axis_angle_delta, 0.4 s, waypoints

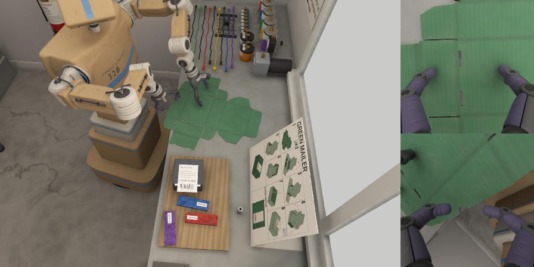R 357 -26 19, 31 32 -90, -60 -67 -45, 45, tips 0 -31 130, 0 30 130. L 491 79 18, 40 0 -92, 0 -100 0, 101, tips 0 58 146, 0 -59 146. Base. Camera 738 -817 1101, -15 52 -84, 95 30 2

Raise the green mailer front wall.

right position: 2.2 0.1 -0.9; rotation: 0.17 -0.40 0.90 1.9; gripper: 4.4; thumb: 0.0 0.1 0.0; index: 0.0 -0.1 0.0
left position: -0.1 0.1 -1.3; rotation: 0.53 0.82 0.23 1.0; gripper: 9.9; thumb: 0.0 0.0 0.1; index: 0.0 0.3 0.2
base: 0.0 0.0 0.0
